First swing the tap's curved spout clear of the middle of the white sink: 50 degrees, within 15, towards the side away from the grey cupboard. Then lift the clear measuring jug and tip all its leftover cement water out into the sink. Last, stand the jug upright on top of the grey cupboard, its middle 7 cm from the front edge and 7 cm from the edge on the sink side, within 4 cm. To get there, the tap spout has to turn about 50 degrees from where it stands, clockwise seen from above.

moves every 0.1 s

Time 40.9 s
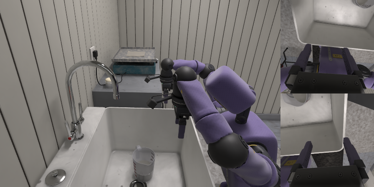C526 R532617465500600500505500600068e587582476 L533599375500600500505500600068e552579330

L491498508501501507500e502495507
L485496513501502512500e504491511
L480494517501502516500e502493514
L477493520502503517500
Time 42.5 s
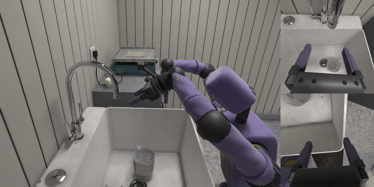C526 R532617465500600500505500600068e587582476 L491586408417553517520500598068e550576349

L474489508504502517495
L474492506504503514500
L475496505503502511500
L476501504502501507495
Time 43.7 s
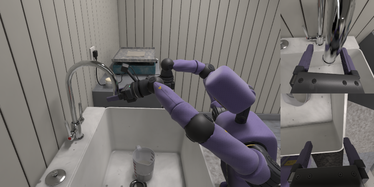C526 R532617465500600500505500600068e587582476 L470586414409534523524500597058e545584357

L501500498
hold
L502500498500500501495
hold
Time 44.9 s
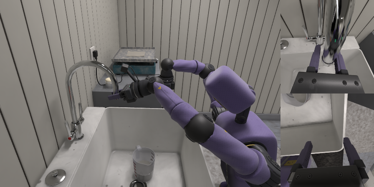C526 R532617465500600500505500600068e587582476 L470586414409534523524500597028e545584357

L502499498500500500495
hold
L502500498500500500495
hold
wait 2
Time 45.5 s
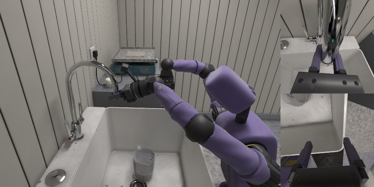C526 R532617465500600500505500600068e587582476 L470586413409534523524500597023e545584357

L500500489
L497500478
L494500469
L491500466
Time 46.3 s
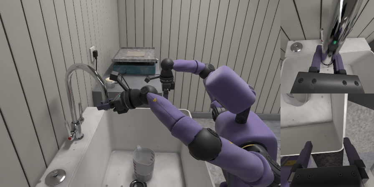C526 R532617465500600500505500600068e586582476 L462586392409534523525500597023e543586341

L479499471
L478499473
L481499478
L486499483
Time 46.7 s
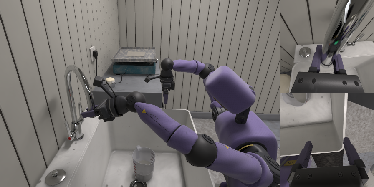C526 R532617465500600500505500600068e587582476 L452586381409534523525500597022e541590341

L494499490
hold
L503500498
hold
R501499498500500500487 L503500498500499501532
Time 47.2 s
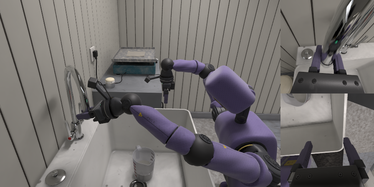C526 R532617465500600500505500600068e587582476 L450586379409534523524500597023e540591343

hold
hold
hold
R502500500
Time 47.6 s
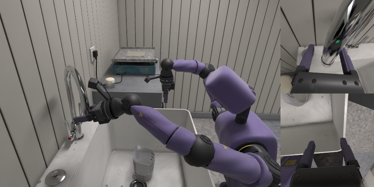C526 R532617464500600500505500600055e587582476 L450586378408533522523500597055e540591342

hold
R501500498500500501500 L504499499
R497506494500501504500 L511496497
R493514490500501507500 L519494494
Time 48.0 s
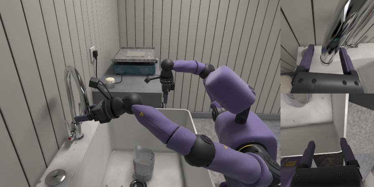C526 R531619464498600500506501600055e587582476 L452585378408533522523500597055e541590340

R490520486500502509500 L528491491
R488523484499502511500 L535489489e514489473
R487525483499502512500 L537492485500500499500e517490471
R487526483500502512500 L536497480500499498500
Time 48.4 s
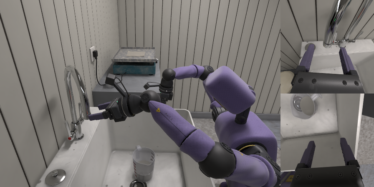C526 R526629457483598499509502600055e587586479 L465582374408533522523500597055e548586327

R486526484500502512500 L534504474500498497500
R486525484500502513500 L531510469500497496500
R486526484500502513500 L529515466499496496500
R487528484500502512500 L529518463499496495500
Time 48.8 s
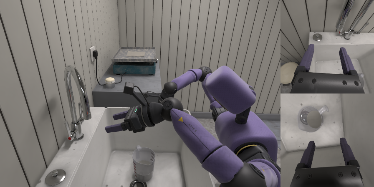C526 R519641450465594501511504599055e584587479 L479585361409537517519500598055e556588312

R487530486500502512500 L528519462499496495500
R488531487500501512500 L526520462499495495500
R490533489500501511500 L526520462499495495500e523517476
R491535492500501510500 L526520463499496495500e524518478
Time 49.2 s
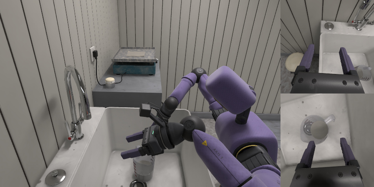C526 R513655445449586502513505599055e575588476 L491594345410543511512500599055e567595300

R493535496500500509500 L525520464499496495500
R495535499500500507500 L524519467499496495500
R497530500500501505500 L519514474500497496500
R498522501500501504500 L513509482500497497500
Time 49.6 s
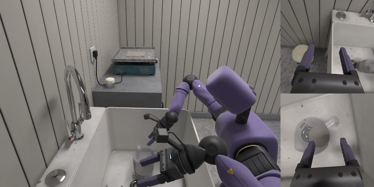C526 R510670443441581503514507599055e567599477 L501602331413548506507500600055e577605292

R499512501500500503500 L507505491
L503501498
hold
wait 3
R502499501 L502498500
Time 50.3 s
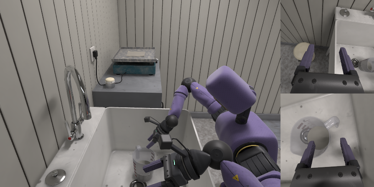C526 R510673444439579503513507599055e566602478 L503603329413550505505500600055e578607292

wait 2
R501499500
hold
R501500500500500500493
R498507500500502501500
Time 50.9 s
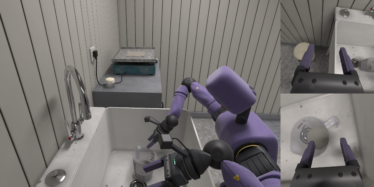C526 R510673444439579503513507599054e566602478 L503603329413550505505500600055e578607292

R495513500500504502500
R493517500500505502500
R493519501501504502500
R493518501
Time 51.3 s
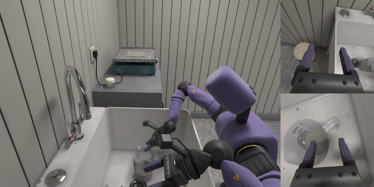C526 R506681444437577507520507598048e560607475 L503603329413550505505500600055e578607292

R492516501500501501500
R493514501
R495511502
R497506501
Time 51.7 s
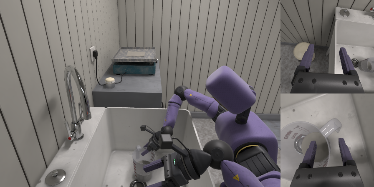C526 R503688444437577508520507598048e557612473 L503603329413550505505500600055e578607292

hold
hold
R502499501500500500460
R501499501500500500460
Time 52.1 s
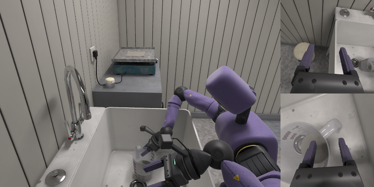C526 R503688444437577508520507598044e557612473 L503603329413550505505500600055e578607292

R501499500500500500460
R501499500500500500463
hold
hold
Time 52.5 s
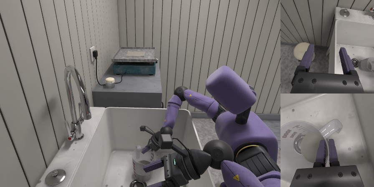C526 R503688444437577508520507598007e557612473 L503603329413550505505500600055e578607292

hold
hold
R501490499
R501479497
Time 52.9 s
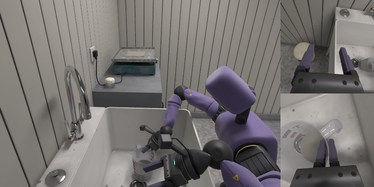C526 R503686444437577508520506598007e557611473 L503603329413550505505500600055e578607292

R499470496501498501500
R499465496503495502500
R497468497507492503500
R495473499510489504500
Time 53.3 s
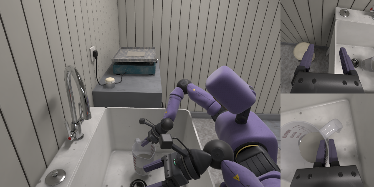C526 R502673443435575509510497599007e559602473 L503603329413550505505500600055e579607291

R494477500511488505500
R495479500511487505500
R495481501511487505500e505496502
R495482501510487506500e506501505
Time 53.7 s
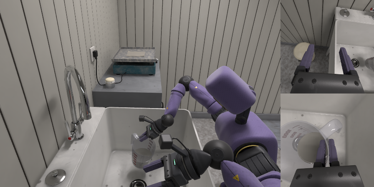C526 R499665443428569509491479597007e561597472 L503603329413550505505500600055e578607291

R495483501510487507500e505499503
R495484501510487507500
R496484501509487507500
R496484501509488508500
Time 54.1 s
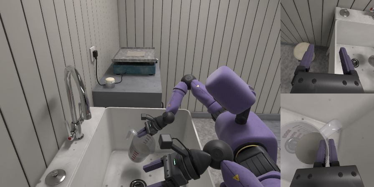C526 R496658443420559503475462589007e565596474 L503603329413550505505500600055e578607292

R496484501509488508500
R496485500510488509500
R496484500510489510500
R497485500510490510500
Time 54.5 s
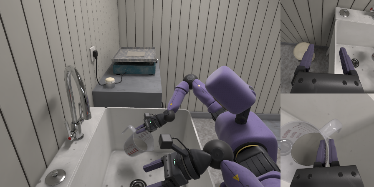C526 R493652443412547497467444577007e568596477 L503603329413550505505500600055e578607292

R497485499509491511500
R498486499509492512500
R499487499510494512500
R499487499509496513500
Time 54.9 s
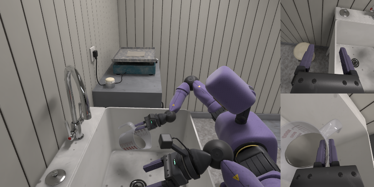C526 R492646443405530492472428564007e570599479 L503603329413550505505500600055e578607292

R500487498509497513500
R500488498509498513500
R501489498509499513500
R502490498509501513500
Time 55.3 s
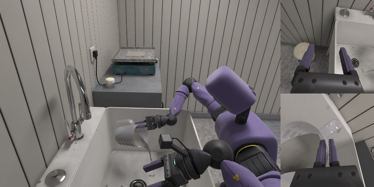C526 R491642442401512493486416552007e569603480 L503603329413550505505500600055e578607292

R502490497509501513500
R501490497509501513500
R501490497509502513500
R502491497510502513500
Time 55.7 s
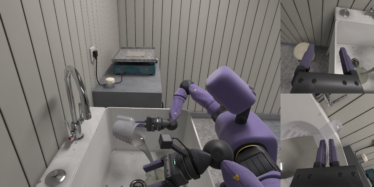C526 R491638441400493496505408540007e565605478 L503603329413550505505500600055e578607292

R502491497510502513500
R502490497510502513500e485503489
R502491497509501513500
R502491497509501513500
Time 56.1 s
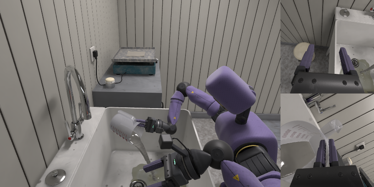C526 R492634439404473496525407526007e560607475 L503603329413550505505500600055e578607292

R503491497510502512500
R503492497510502511500
R502494498507501510500
R502496499505501507500
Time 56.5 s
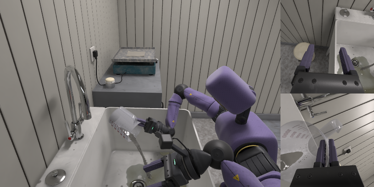C526 R492632438409459494540409514006e556609472 L503603329413550505505500600055e578607292

R502497499503501504500
R501498500
hold
hold
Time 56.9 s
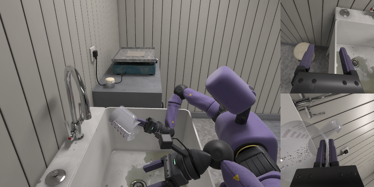C526 R492631438410457494542410512006e556609472 L503603329413550505505500600055e578607292

hold
hold
hold
R499494502499502498500
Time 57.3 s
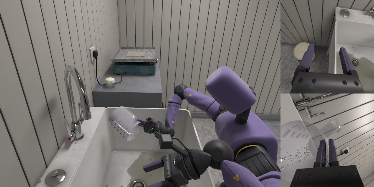C526 R492631438409458494541410512006e556609472 L503603329413550505505500600055e578607292

R497487504496504496500
R494480505494507494500
R492476507492509492500
R492473507490510491500
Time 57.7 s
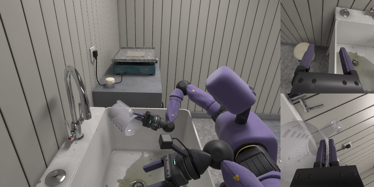C526 R489623441405469509532407517006e559603473 L503603329413550505505500600055e578607292

R492472507489511491500
R492473507489511491500
R492474508488510492500
R495475510488510493500
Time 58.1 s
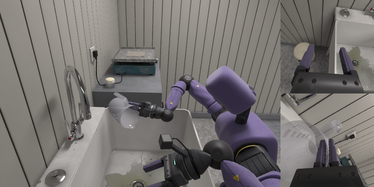C526 R485611444405487529522407530006e561595471 L503603329413550505505500600055e578607292

R498477511488510493500
R500480512487510493500
R502482514487510493500
R505483515487511494500
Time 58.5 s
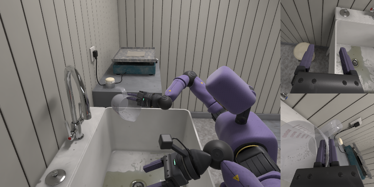C526 R484603450411506545517412545006e564590470 L503603329413550505505500600055e578607292

R507485516486511495500
R508487517486510496500
R509488519486510496500
R511490520486510496500
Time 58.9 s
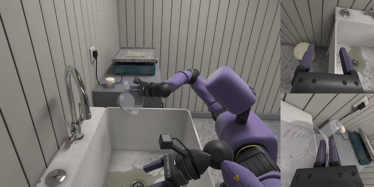C526 R488598457420524555518423561006e566587470 L503603329413550505505500600055e578607292

R512490520486510497500
R514491521486511497500
R515493521485511498500
R515494522485510499500
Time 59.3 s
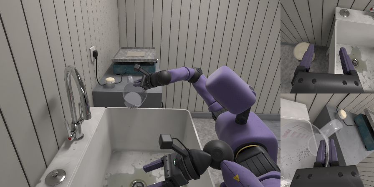C526 R493595466431542559526437574006e570586471 L503603329413550505505500600055e578607292

R516494523485510499500
R517495523485510499500
R518495522485510500500
R518495523485511501500
